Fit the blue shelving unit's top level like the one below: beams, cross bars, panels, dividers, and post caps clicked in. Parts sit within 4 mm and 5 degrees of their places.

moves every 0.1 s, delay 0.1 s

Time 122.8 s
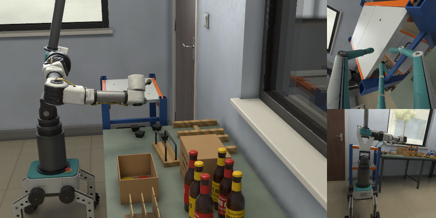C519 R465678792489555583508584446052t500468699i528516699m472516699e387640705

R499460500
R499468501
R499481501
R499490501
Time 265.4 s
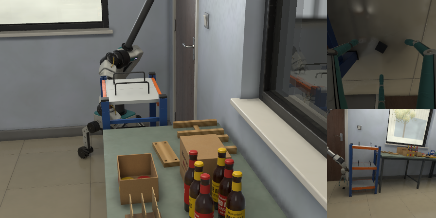C519 R472879944500600500541500591147t500421699i569540700m430540700e408742940

R499516500t500512500i491494500m510494500
R499516500500501500500t500512500i490494500m510494500
R499515501t500512500i490494500m510494500
R498514500t500512500i490495500m510494500
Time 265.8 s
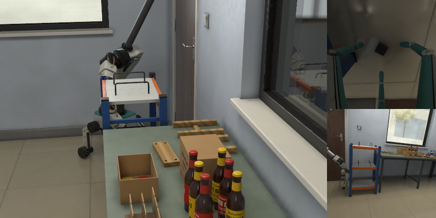C519 R471885944500600500541500591115t500437700i556532700m444532700e410746943

R499511500t500512500i490494500m510494500
R500508500t500512500i490494500m510494500
Rt500512500i490494500m510494500
Rt500505500i490494500m510494500
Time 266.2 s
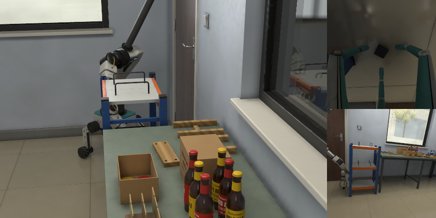C519 R471889944500600500542500591083t500454700i543524700m457524700e412748946

R500499501t500505500i495498500m505498500
Rt500501500i499500500m501500500
Rt500509498i491495498m509495498
Rt500501500i498498500m502499500
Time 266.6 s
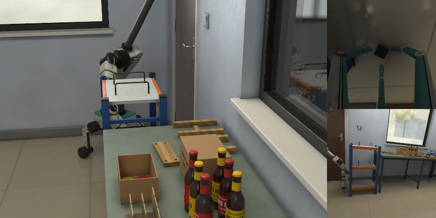C519 R471890944500600500542500591066t500462700i534520700m466520700e412749946

Rt500505499i493496499m507496499
Rt500497501i503502501m497502501
hold
hold
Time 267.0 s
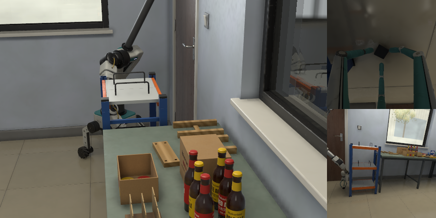C519 R471890944500600500542500591054t500466699i529517699m472517699e412749946

R500500501t500497500i503502500m497502500
R500503501i502501500
R500508501
R500511500500499500500
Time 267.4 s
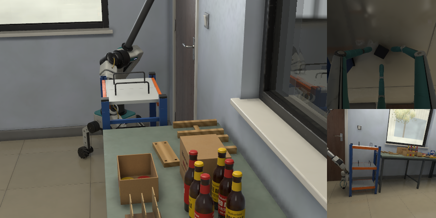C519 R471891944500600500542500591065t500461700i533520700m467520699e413749946

R500513500
R499513501
R499511501
R499508501
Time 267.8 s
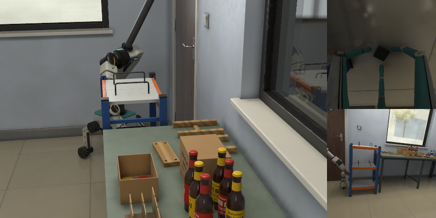C519 R471895944500600500541500591066t500461699i534520700m466520699e415752950

R500503500499500500500
hold
R500498500
Rt500503500i497498500m502498500
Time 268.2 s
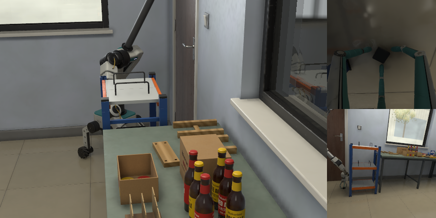C519 R471898944500600500541500591066t500461699i534520700m466520699e416754951

Rt500505500i496497500m504497500
Rt500505500i495497500m504497500
Rt500501500i498499500m501499500
Rt500506499i492496499m507496499
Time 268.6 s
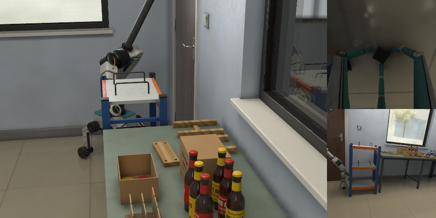C519 R471898944500600500541500591057t500465700i530517700m469517700e417754951

Rt500502500i499500500m502499500
Rt500505499i494497499m506497499
Rt500510498i488493497m512493497
Rt500516496i479488494m520489494
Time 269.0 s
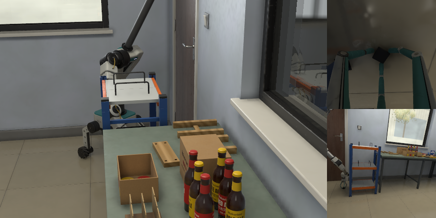C519 R471898944500600500541500591048t500469699i525515699m474515699e417754951

Rt500514496i480489493m520490494
Ri480489493m520490494
Rt500513497i479489493m521489493
Rm522489493
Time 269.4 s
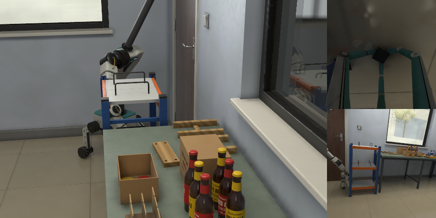C519 R471898944500600500541500591040t500475698i523513699m475513699e417754951

hold
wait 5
R500493500
R500488500i478490493m522490493
R500476500
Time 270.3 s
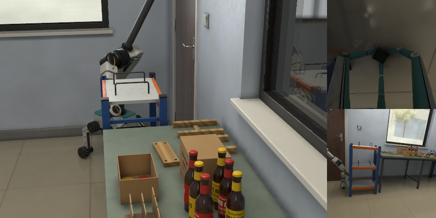C519 R471897944500600500541500591040t500475698i523513699m476513699e416753951

R500465501
R500454501
R500449501e483472474
R500455500
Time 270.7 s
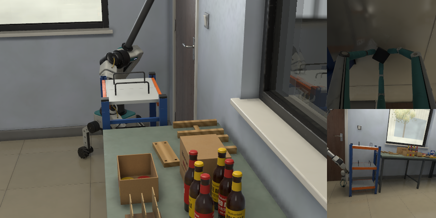C519 R471886944500600499541501591040t500475698i523513699m476513699e411748945

R499465500
R499480501
Rt500512497m523491493
hold
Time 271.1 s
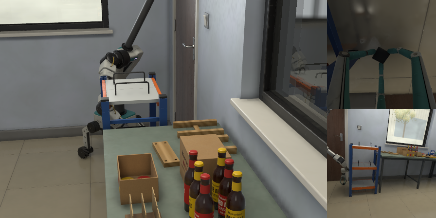C519 R471875944500600499541501591040t500475698i523513699m476513699e407740938

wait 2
R501495500
R501490499i477490492e498499506
R502484498e496495509
R502478498e495490513
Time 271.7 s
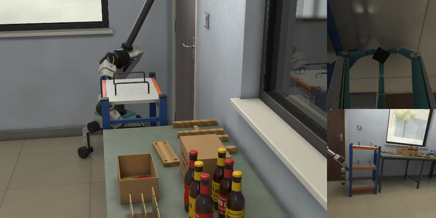C519 R471874944500600500541500591040t500475698i523513699m476514699e406739938

R502474499499500499500e496485514
R501470500e496480514
R501465499e495476513
R501464500e496475513
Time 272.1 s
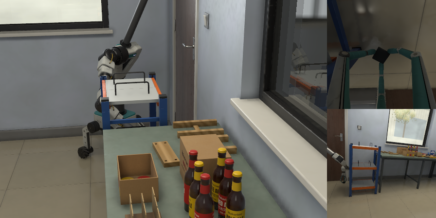C519 R472866943501600499541501591040t500475698i523513699m476514699e404734942

R500467500i477491492m523491493e498476514
R500468500e499476514
R500470501e500476514
R500472501e501477514
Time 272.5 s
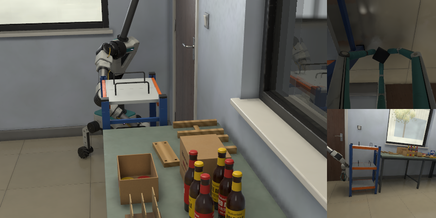C519 R473855942501600499541501591040t500475698i523514699m476514699e402725946

R500472501e501477513
R500473501e501477513
R500473501e501477513
R499474501e502477514
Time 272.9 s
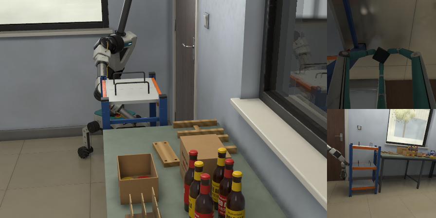C519 R473845943501600499541501591040t500475698i523514699m476514699e402717950

R500474501e503477514
R500474501i476491493m524492493e503477514
R499474500e503477514
R499473501e502476514
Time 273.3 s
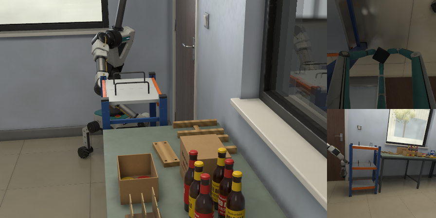C519 R473837943501600499541501591040t500475698i523514699m476514699e402708954

R499473502e503476514
R499472501e503475513
R499473502e504476513
R499474502e504476514
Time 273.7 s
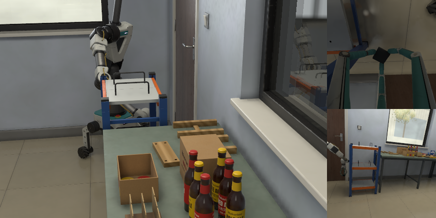C519 R473828943501600499541501591040t500476698i523514699m476514699e403700958

R499473502e504476514
R498474502t500510498i475491492e505476514
R499473502e506475514
R498473501e506474514
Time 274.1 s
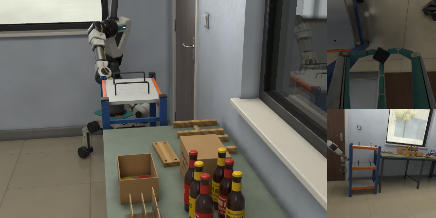C519 R472820943501600499541501591040t500476698i523514699m476514699e404691962

R498472502500500501500e506474514
R499472502e506474513
R498474502e507476513
R498478502e509477515
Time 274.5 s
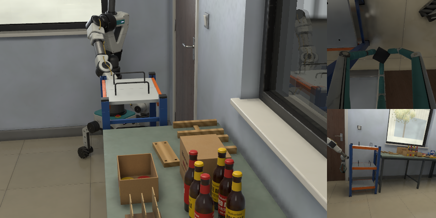C519 R472811943500600499541501591040t500475698i523514699m476514699e405682966

R498482502e510481516
R499488502500500500500e509487513
R499494503
hold
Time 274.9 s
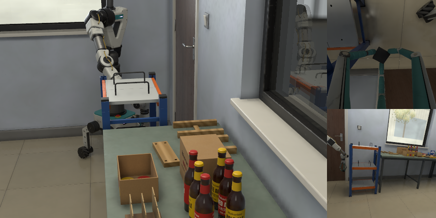C519 R471805944500600499541501591040t500475698i523514699m476514699e407675971

hold
R500497500500500500500
Ri474492491m525491492
hold
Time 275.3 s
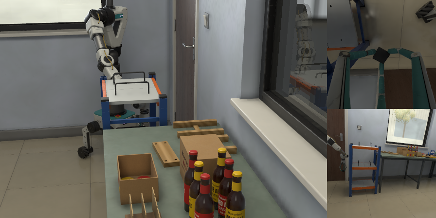C519 R471805944500600499541501591040t500475698i523514699m476514699e408675971

Ri475492492m524492493
R499494501499500500500
R497489500497499500500
R494479499494498500500
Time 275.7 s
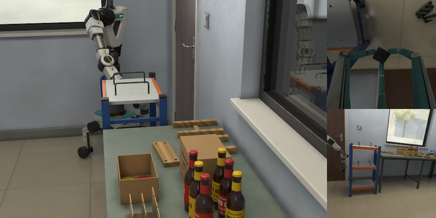C519 R471805944500600500541501591040t500476698i523515699m476515699e408675971

R489468498491497500500
R484456499487496499500
R480444498484495499500
R477436498481494499500
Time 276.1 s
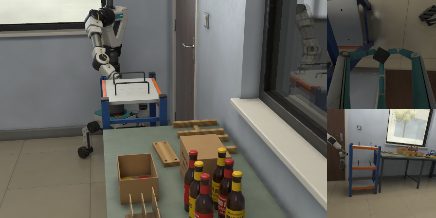C519 R468796943500600490538509592040t500476698i523515699m476515699e398669963

R476431497480494499500
R476431497479494499500
R476430497479494499500
R476430497479494500500e470469485
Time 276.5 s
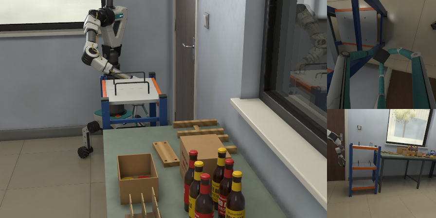C519 R460775940504595468532529590040t500476698i523515699m476515699e384656953

R475430497480494500500e472470487
R475430496482494500500e472470489
R474431495484494501500e469470491
R474431494488494502500e467468493
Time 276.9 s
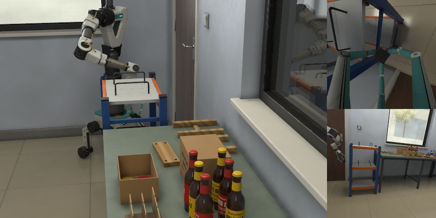C519 R452751937507585447527549583040t500476698i523515699m476515699e373646948

R474431493491495503500t500508498m525492492e465466495
R474430492494495503500e462464498
R473430492495496504500e460463500
R473430493496495504500e458463503
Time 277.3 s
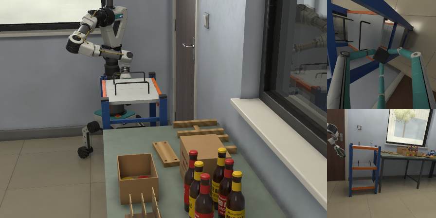C519 R444727934510578438520559578040t500476698i523515699m476515699e362635946

R473431493497495504500e457464507
R473431492498495504500e456465511
R474431490499496504500
R474433487502495505500
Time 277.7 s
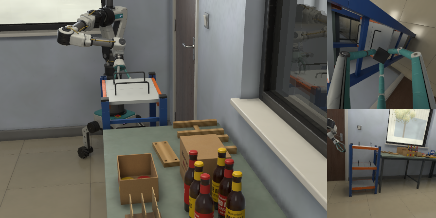C519 R434704931510576436513563577040t500476698i523515699m476515699e347622948

R475435484506495505500
R475436481509494505500
R476437479513494506500
R478442476515494506500
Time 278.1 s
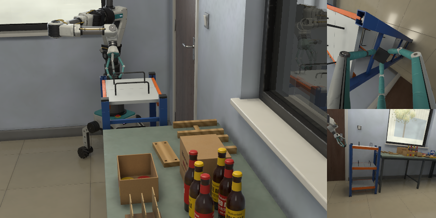C519 R426683926509580441505559580040t500476698i523515699m476515699e332613955

R480449473517494506500
R482459470519494506500
R484469468520495506500
R487482466522495505500
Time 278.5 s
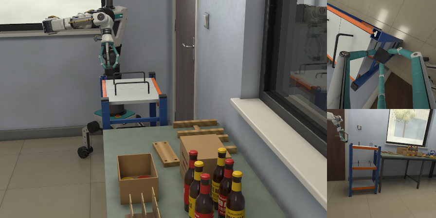C519 R418666918507590458495543590040t500476698i523515699m476515699e326609959

R490494464522495504500
R492504464522495504500
R493510467519496504500m525493492
R495512474516497503500
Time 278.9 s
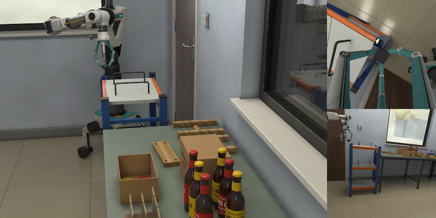C519 R414663908504598483488517598040t500476698i523515699m476515699e331609955

R497512481511498502500
R498510489507499502500
R499508496
R499505499
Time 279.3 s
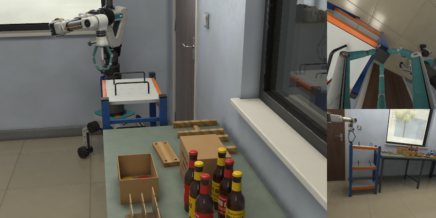C519 R412668901501600500485500599040t500476698i523515699m476515699e339611951

R499502501499500500500
hold
hold
hold
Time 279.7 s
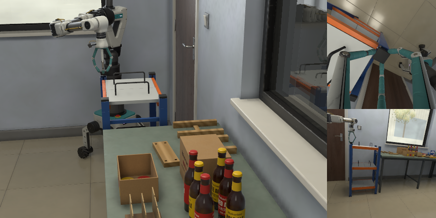C519 R412669900500600500485500599040t500476698i523515699m476515699e340611951

hold
hold
R500498503t500507499i475492492
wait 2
Rt500507498
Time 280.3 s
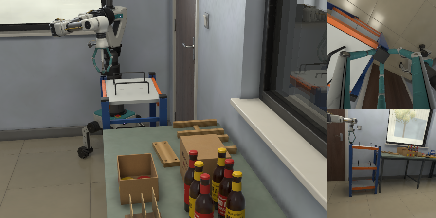C519 R412669900500600500485500599041t500475698i523515699m476515699e339611951

hold
hold
R499504502499500499500
R499508502498500499500
R498512502497500499500
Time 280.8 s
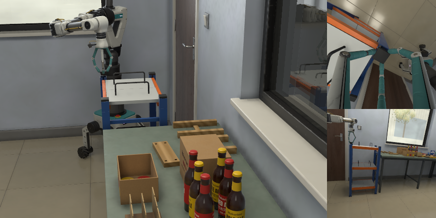C519 R412670900501600500485500599041t500476698i523515699m476515699e339611951

R499513502m526493492
R500512502
R500510502i475493492
R500506501m525493493
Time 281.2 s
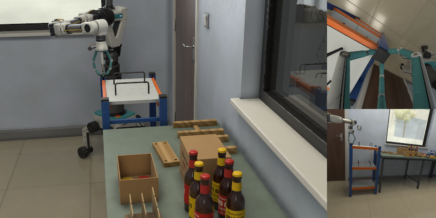C519 R411675900501600497485503599041t500476698i523515699m476515699e337612952

hold
hold
Rt500512497i467488488m533489488
Rt500525491i452479476m548479477
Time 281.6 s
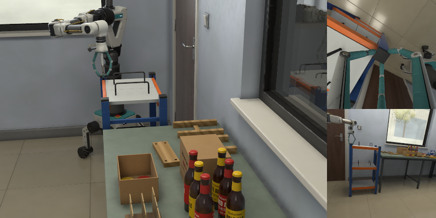C519 R411676900501600497485503599041t500476698i523515699m476515699e337612952

R500500502t500532488i445475470m555475471
R500504502i444475470m556475471
R500507502m556475470
R500511502
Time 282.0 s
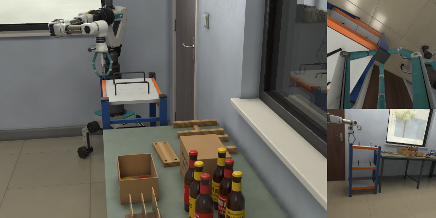C519 R411676900502600497485503599038t500478697i522514698m477514698e337612952

R500514502
R500514501i446477472m555476471
Rt500535485i451471474m549471475
hold
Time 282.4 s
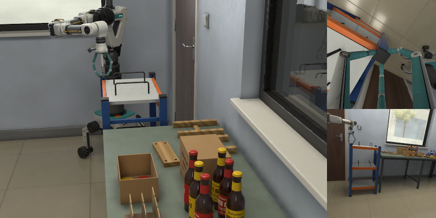C519 R411677900502600497485503599037t500478697i523513698m477513697e337612952

hold
hold
R500504503
R500498503t500526491i461480484m538480484
R500497503t500509497i486493496m514493496
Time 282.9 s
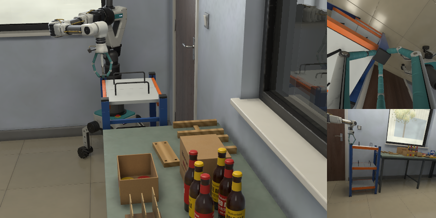C519 R411677900502600497485503599035t500479696i522511697m477510697e337613952

Rt500499500i501500500m500501500
Rt500499500i501500500m499500500
Rt500499500i501500500m499501500
Rt500499500i501501500m499501500
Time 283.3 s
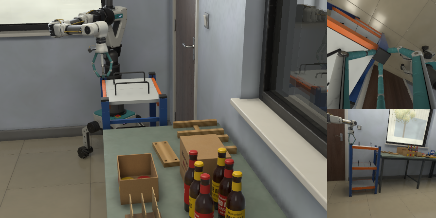C519 R411677900501600497485503599041t500476696i525512698m474511698e337613952

Rt500498500i502501500m498502500
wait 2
Rt500498501i501502500m499501500
Rt500495502i502503501m499502501
R500494502t500494502i502503501m499503501
R500489501t500494502i503503501m497504501
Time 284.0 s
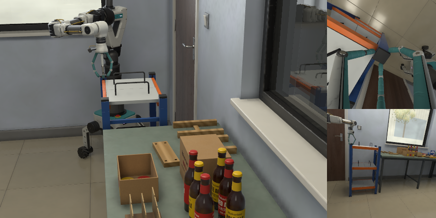C519 R411677900501600497485503599049t500471697i528514698m472514698e337612952

R497480500498500500500t500491502i507505501m493505501
R493472499495500499500t500492501
R486463498490500499500
R480457497485500498500m499501500
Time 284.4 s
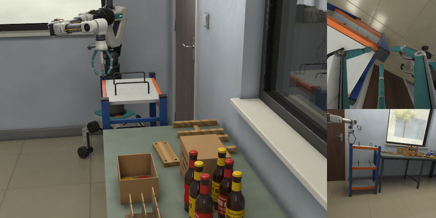C519 R411672900502600496485505599067t500460700i534520700m465520700e336612952

R475454495481500498500
R472455493479500498500
R472457493479500498500
R474462493481500498500
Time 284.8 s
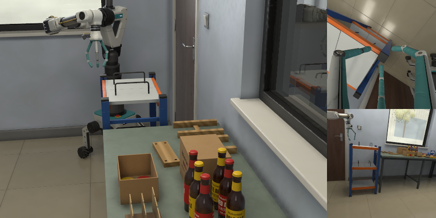C519 R403658897504597476485524596069t500459700i535520700m464520700e326608958

R480470495485500498500e475499518
R485478497489500499500
R492488499
hold
